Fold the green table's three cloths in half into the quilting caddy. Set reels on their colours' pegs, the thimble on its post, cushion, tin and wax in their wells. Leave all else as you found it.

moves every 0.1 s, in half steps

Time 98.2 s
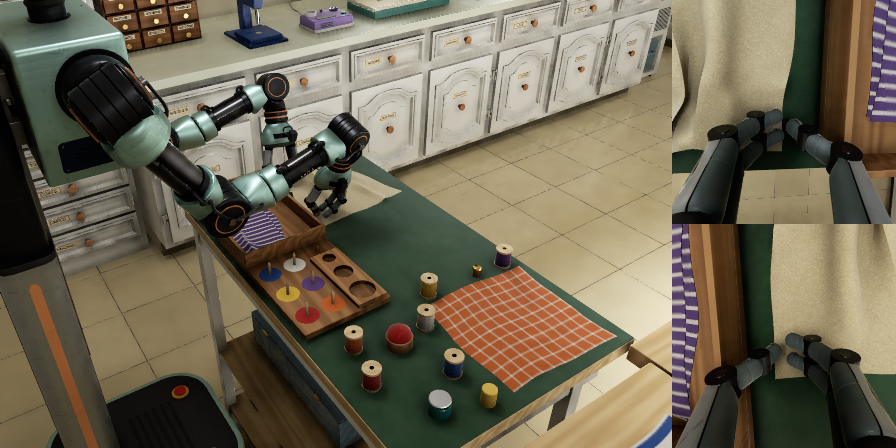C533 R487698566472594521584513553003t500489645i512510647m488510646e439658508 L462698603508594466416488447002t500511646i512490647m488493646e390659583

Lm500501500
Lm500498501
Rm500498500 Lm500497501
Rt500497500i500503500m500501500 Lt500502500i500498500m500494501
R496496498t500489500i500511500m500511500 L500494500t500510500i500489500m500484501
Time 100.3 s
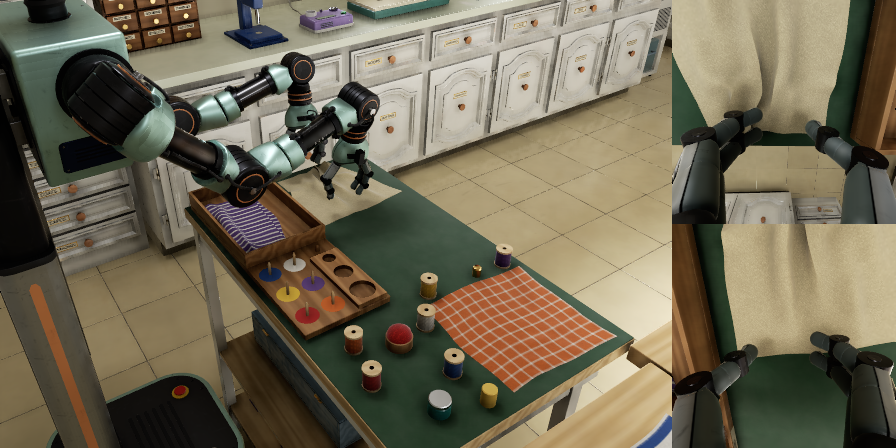C533 R502689574486599509584507553055t500463645i512535647m488535646e449646519 L477688613503599485416494446045t500532645i512470647m488469646e405646587

R520496512493500491500 L521494512512500501500
R520496512495500489500 L521494510512502501500
R518496512495500491500 L519496510510502503500
R516496512495500491500 L519496510510500501500
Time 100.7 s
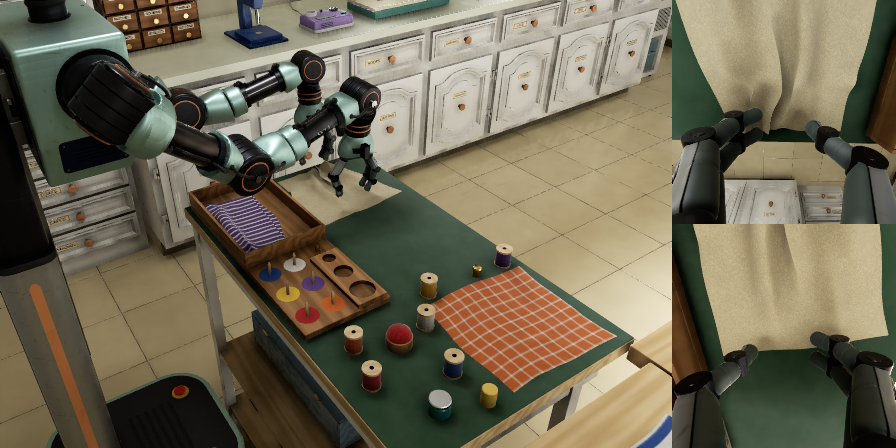C533 R506688577493600504585503553055t500463645i512535647m488535646e451642522 L482688616501600493415497447045t500532645i512470647m488469646e409642588

R515498510495500491500 L517498510510500501500
R513498511495498493500 L515498508508500501500
R511496509495498495500 L513498505508500501500
R504496504498500496500 L508498501
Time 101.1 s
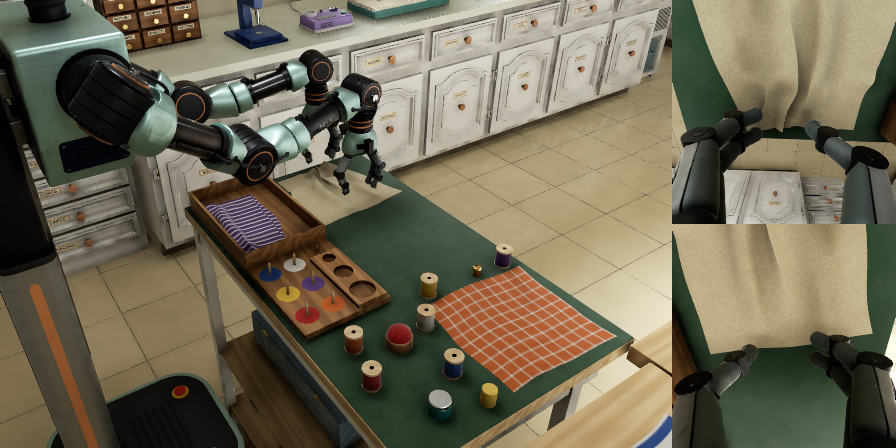C533 R510688579499600500584501554055t500463645i512535647m488535646e453638525 L486688618500600500416500446045t500532645i512470647m488469646e412638588

R500498500
L498496500
hold
Lt500498500i500503500m500502500
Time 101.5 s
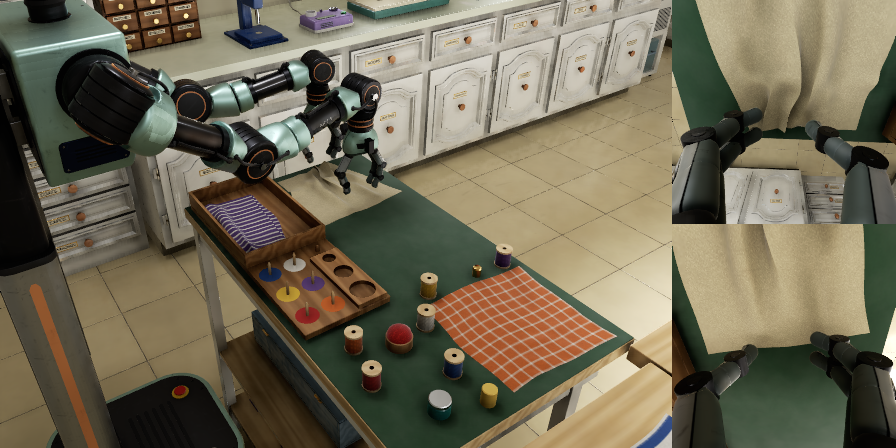C533 R510688580499600500585501553055t500463645i512535647m488535646e453638525 L486688618500600500415500447045t500531645i512470647m488469646e412637588

R498502498 L496502498t500495500i500505500m500505500
R496506498 L496506498i500505500
R496508498500500498500 L496510498t500496500i500505500m500505500
R496510498 L496510498t500499500i500501500m500501500
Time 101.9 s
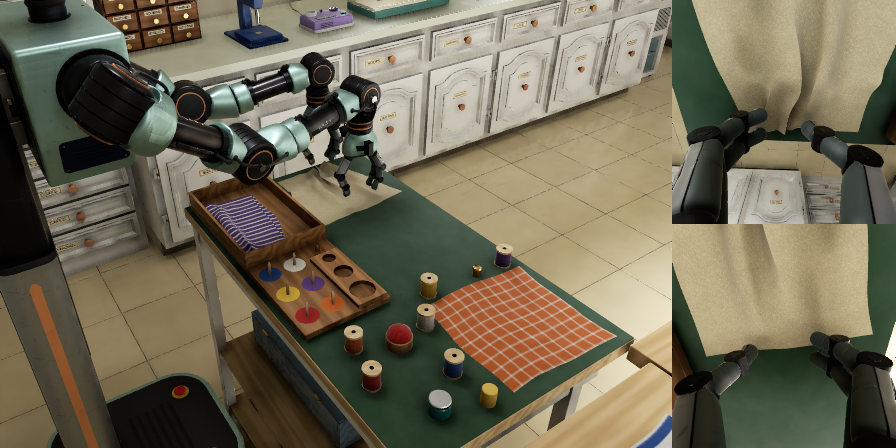C533 R510690580500600500585500553055t500463645i512535647m488535646e452638525 L486690618500600500415500447035t500526645i512475647m488474646e412638588

R496512498 L494514497t500493499i500505499m500505499
R496514498 L494514497t500499500i500501500m500501500
R494516499 L496514496t500493498i500506499m500505499
R494516499 L496514496t500500501i500501500m500500501
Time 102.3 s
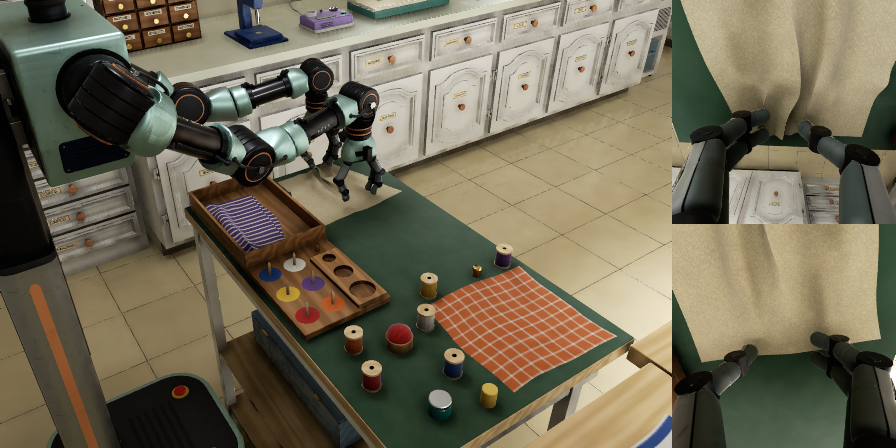C533 R509694580500600500585500553055t500463645i512535647m488535646e452639525 L485693618500600500415500447026t500522644i512479646m488478646e411639588

R496512498 L496514498t500501501i500499501m500500501
R496510498 L496512498i500498501
R496510498 L496510498
R496510500 L496510496
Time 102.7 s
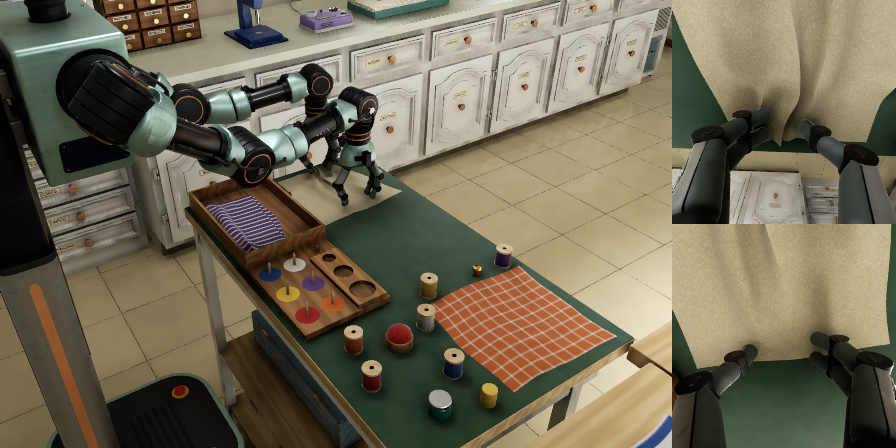C533 R509697580500600500585500553055t500463645i512535647m488535646e451640525 L485696618500600500416500447029t500524646i512478647m488477647e411640588

hold
R498498498
hold
hold
R498502498 L498502498
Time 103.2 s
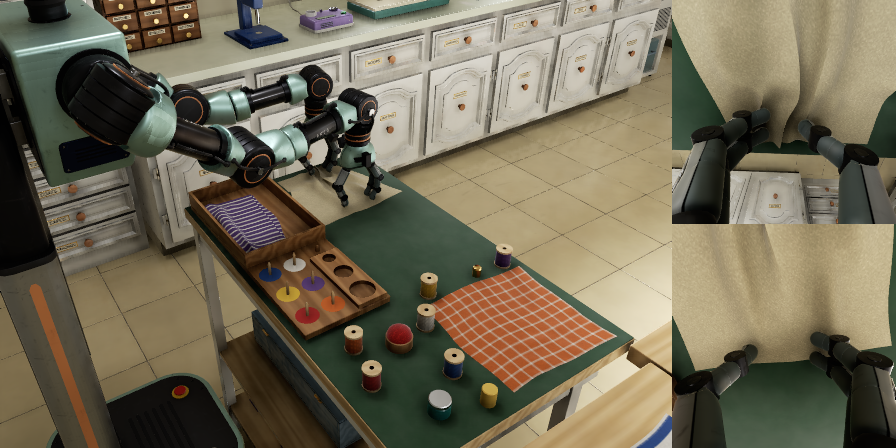C533 R509697580500600500585500553055t500463645i512535647m488535646e451640525 L485697618500600500416500447029t500524646i512478647m488477647e410640587

R498510498 L498510500
R498512498 L498514500
R500510498 L498510500
R498508498 L496506498
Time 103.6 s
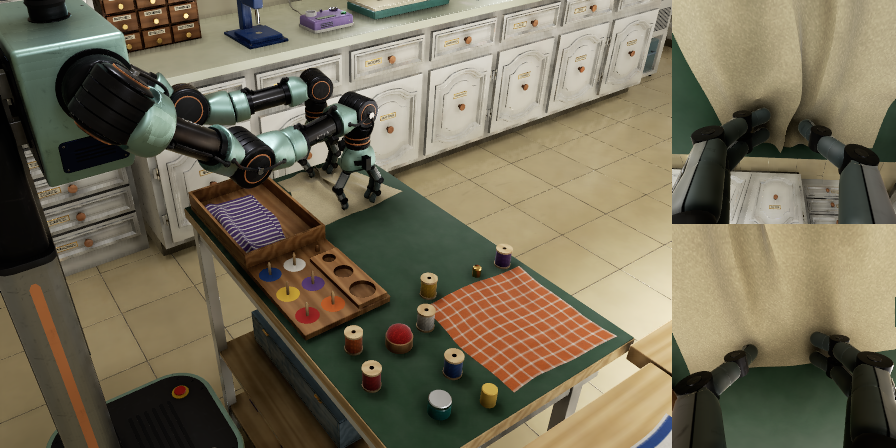C533 R509699580500600500585500553054t500463645i512535646m488535646e451640524 L485699618500600501415501447029t500524646i512478647m488477647e410640588

R498508498500500500500 Li500499500
R498508498500500500500
hold
R498506498 L498508498t500501500
Rm500501501
Li500499500
Rt500501501i500501501m500502501
hold
Rt500505500i500495500m500495500 Lt500499500i500501500m500501500
Rt500505500 L496506498t500492498i500506498m500506498
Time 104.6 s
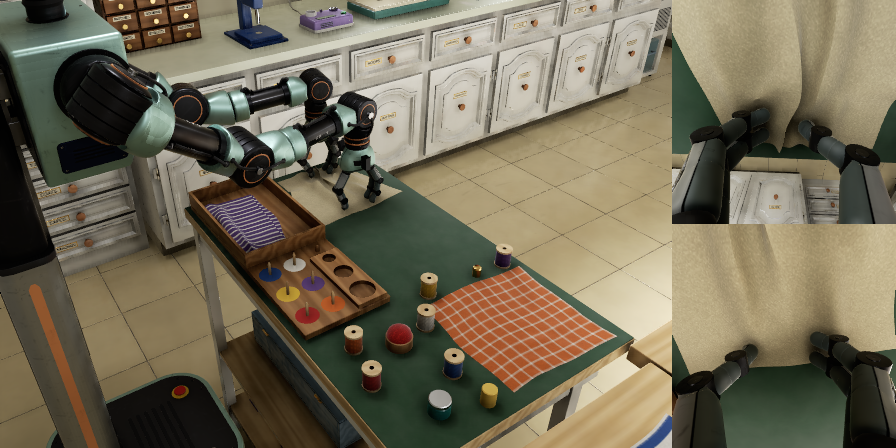C533 R509699580501600500585499553054t500463646i512535647m488535647e451639524 L485699618501600501416501447030t500524645i512477646m488477646e411640588

Rt500506500 Lt500486496i500511497m500511497
Rt500508498i500495499m500494499 Lt500482494i500514496m500514496
R498506498t500518495i500489497m500486497 Lt500486495
Rt500526492i500483495m500479495 Lt500494498i500505499m500506499
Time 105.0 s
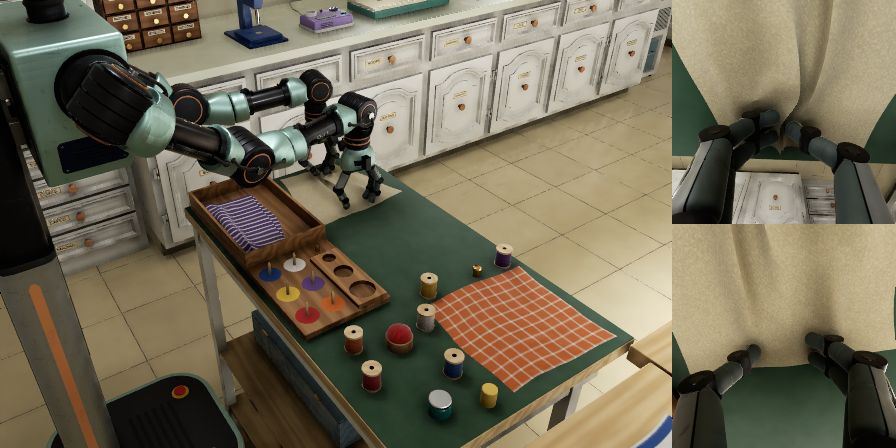C533 R509699580501600500585499553042t500471644i512528646m488532646e451639524 L485700618500600500415500447003t500508640i512489643m488489643e410640588

Rt500519494i500486496m500481496 L498502498t500502502i500501501m500501501
Rt500508499i500492499m500488498 Lt500505503i500498502m500498502
R496500496t500499503i500498502m500496501 Lt500505503m500497502
R498502498t500495504i500501503m500501502 L496504498i500497502m500497502
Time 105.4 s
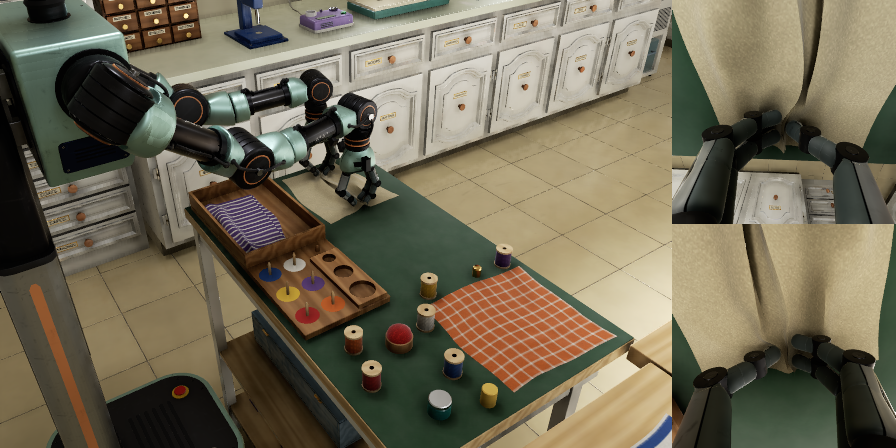C533 R509700580501600500585499553011t500487641i512516643m488515643e451640524 L485700618501600501416501446004t500511642i512489644m488489644e410640588

Rt500495503m500502502 L498506498t500504502m500497502
R498506498t500497502i500501502m500502502 Li500497502
Rt500497502i500502502 Lt500505502m500496502
Rm500503502
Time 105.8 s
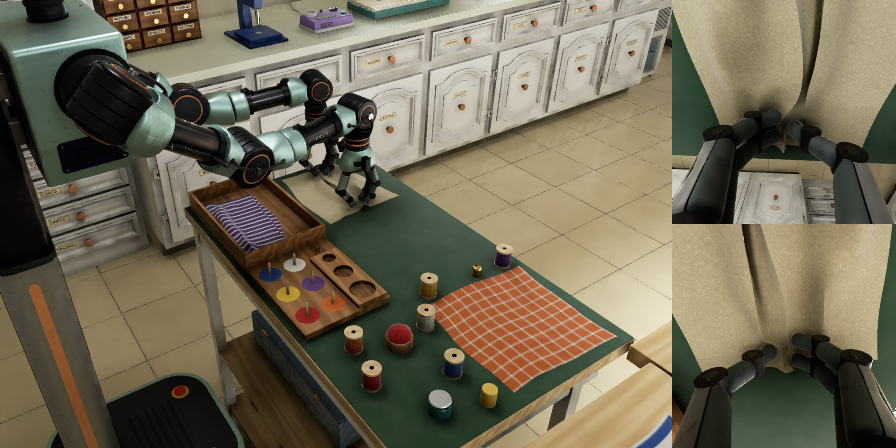C533 R509700580501600501585499553015t500484644i512516645m488515645e451640524 L485700618501600501416501447005t500512643i512489645m488489644e410640588

Lt500504502i500496502
Lt500504502
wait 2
Rt500497501 Lt500505502m500496502
R498506496t500495502i500504502m500505502 Li500495502m500495502
Rt500493502i500507502m500507502 L496506498t500506502i500494502
Rt500492502i500507502m500508502 Lm500494502
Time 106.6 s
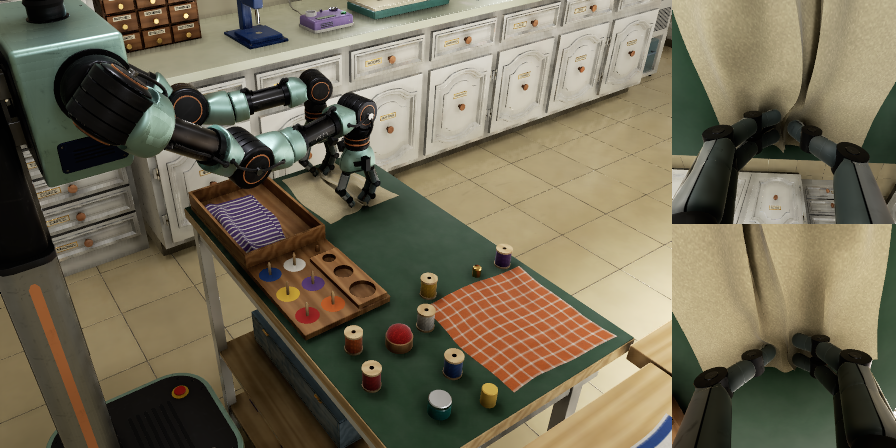C533 R509699580501600501585499553017t500482644i512517645m488516645e451640524 L485700618501600500416501447007t500513643i512489645m488489645e410640588

Rt500492501i500508501m500509501 L498506498t500507503i500493502m500493502
Rt500491502i500509502m500509502 Lt500507503i500493502m500493502
R500506498t500492502i500509502m500509502 Lt500508503i500492502m500492502
Rt500492502i500509502m500509502 L498506498t500509503i500492502m500493502
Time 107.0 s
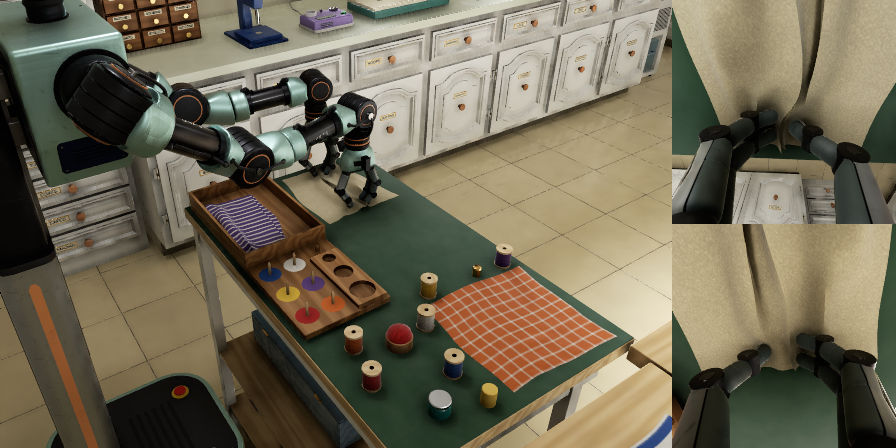C533 R509699580501600500585499553026t500478645i512521646m488521646e451640524 L485699618501600501416501447012t500514644i512485645m488485645e411640588

Rt500492502m500509502 Li500493503m500493503
Ri500508502 Lt500509504i500493503
Rt500493502m500508502 Lt500509503
Lm500494502
Rt500494501 Lt500508503
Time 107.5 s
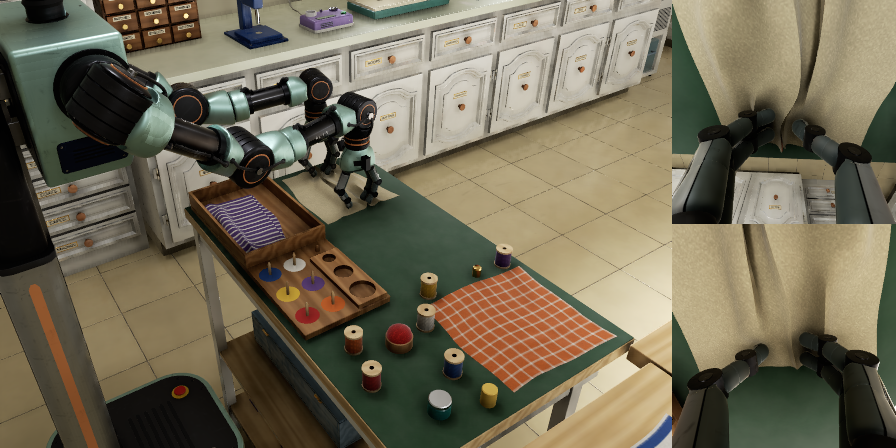C533 R509699580501600500585499553032t500475646i512524647m488524646e451640524 L485699618501600501416501447017t500517645i512483647m488483647e411639588

Ri500506501 Lm500495502
Rt500503501i500497501m500498501 L496508498t500498501i500504501m500504501
R498506498t500505500i500495500m500496500 L496508498498500502500t500495500i500506500m500506500
Ri500495500m500495500 L496506498t500494499i500507499m500507499
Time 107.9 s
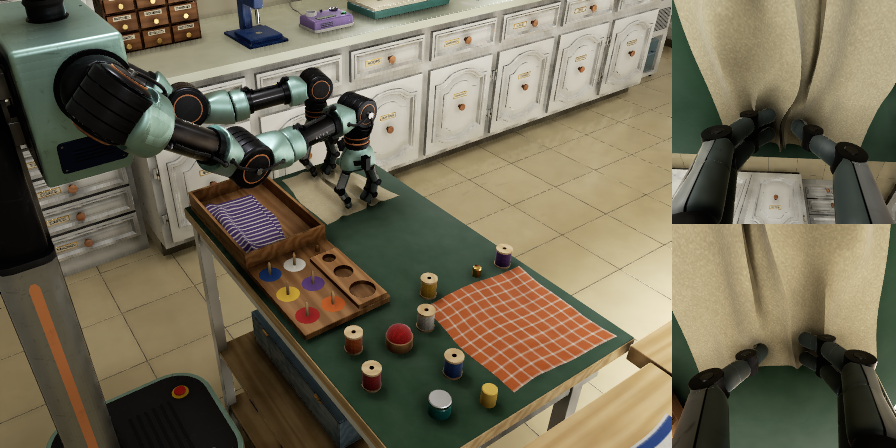C533 R509699580501600500585499553031t500474646i512523647m488523647e451640524 L485699618501600500415501447014t500515646i512484648m488484648e411639588

R500506498t500507499i500493499m500494499 Lt500493499i500508499m500508499
Rm500494500 Lt500494500i500508499m500503499
R498504496t500507499i500494499m500495500 Lt500495500i500506499
R496504496t500506499i500499499m500495500 Lt500495500i500506500
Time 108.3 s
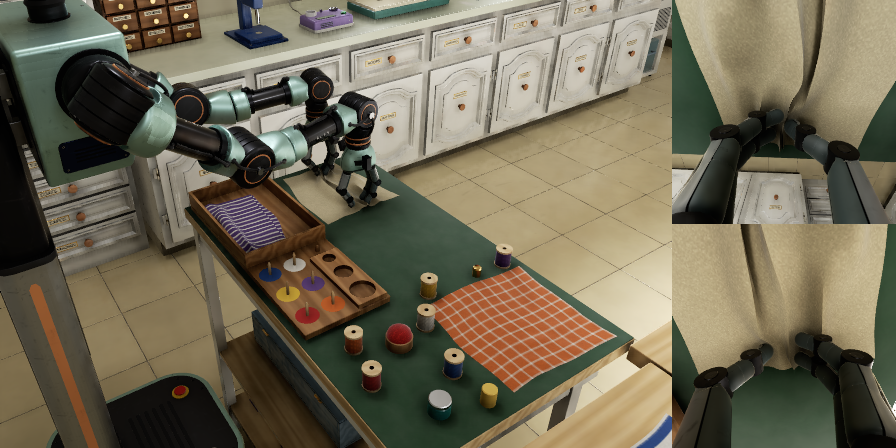C533 R509699580501600501585499553020t500481646i512518647m488518647e451640524 L485699618501600500415501447003t500509646i512492647m488484647e411639588

Rt500506500m500494500 Lt500494500i500506500
Rt500505500i500502500m500499500 Lm500502499
Rt500505500 Lt500495498i500505498m500504499
R496506496t500505500 L496506498t500486492i500514494m500511496
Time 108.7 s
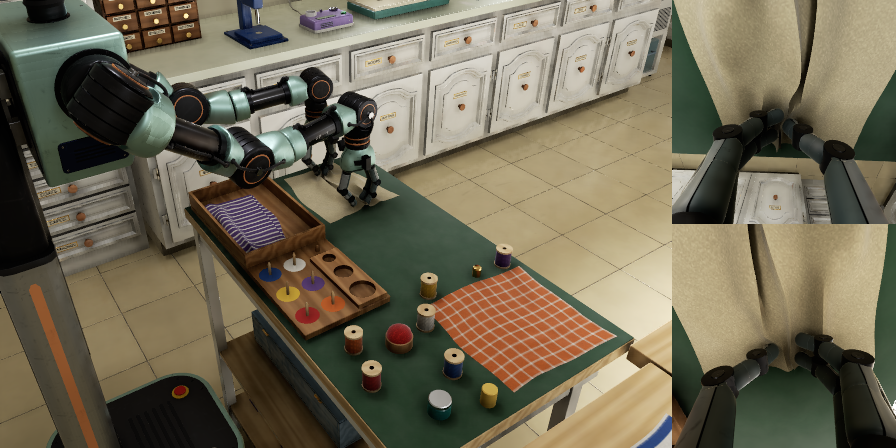C533 R509699580501600501585499553015t500487646i512520646m488519647e451640524 L485699618500600500416500446000t500506647i512492648m488487646e411639588

Rt500505500 Lt500478487i500521490m500517493
Rt500505500 L496504498t500475484i500523488m500519491
Rt500505500 Lt500475485m500517492
Rt500505500
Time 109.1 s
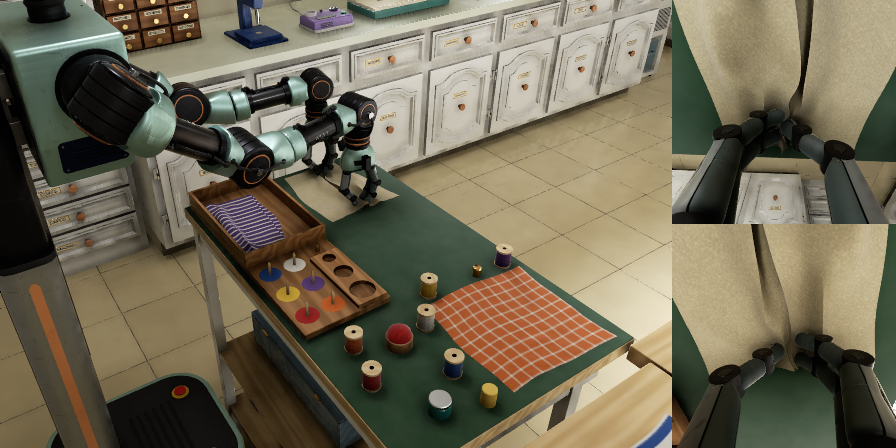C533 R509699580501600500585499553010t500492646i512520646m488519647e451640524 L485699618500600500416500446000t500505645i512493647m488491645e411639588

Rt500505500
Rt500505500 L496504496
R496506496t500506497i500495499m500493498
Rt500514491i500487496m500486495
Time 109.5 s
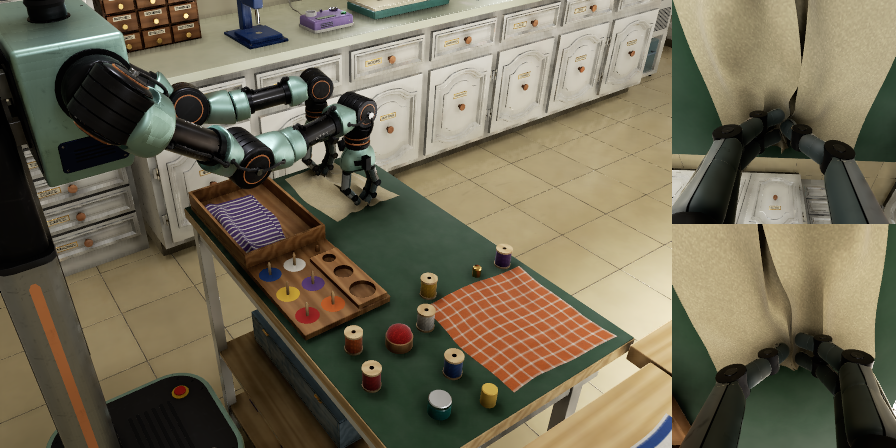C533 R509699580501600501585499553002t500498644i512518646m488518647e451640524 L485699618500600500416500446000t500505645i512493647m488491645e411639588

Rt500521486i500481493m500479492 L496506496
hold
hold
L496504496
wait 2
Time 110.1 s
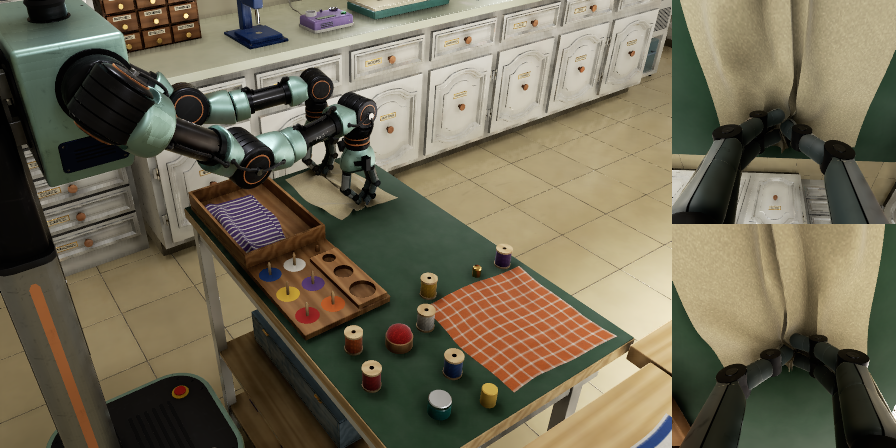C533 R509699580501600500585499553000t500501643i512514645m488515645e451640524 L485699618500600500416500446000t500505645i512493647m488491645e411639588

R496496496 L496496496
R496488496 L496488496
R498480498 L496482498
R498478498 L496478498
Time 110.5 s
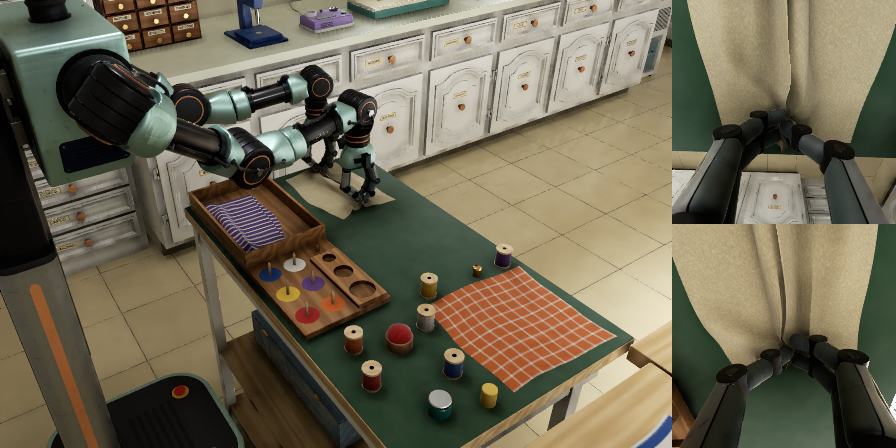C533 R509697580500600500585500553000t500501642i512514645m488514645e451640524 L485697618500600500416500446000t500504645i512493647m488491645e411640588

R498478498 L498478498
R498478498 L498480498
R500478500 L498480500
R498480498 L498480500
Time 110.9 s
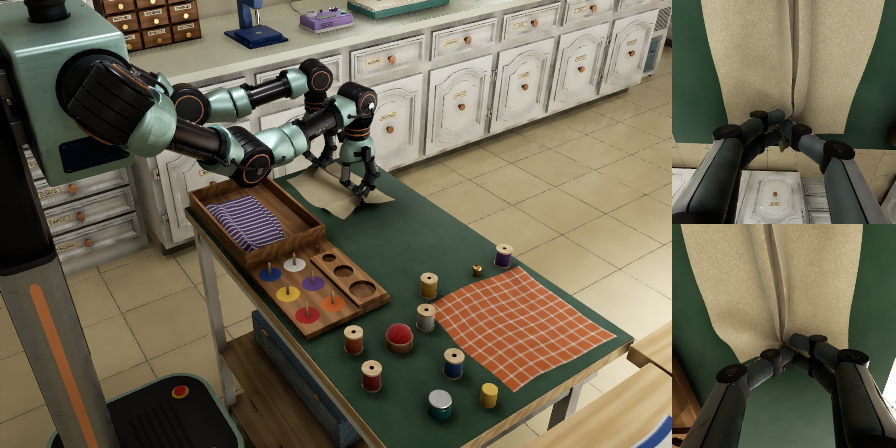C533 R509693580500600500585500553000t500501642i512514645m488514645e451640525 L485693618500600500415500447000t500504645i512493647m488491645e411639587

R498480498 L498480498
R498482498 L498480498
R498486498 L498488498
hold
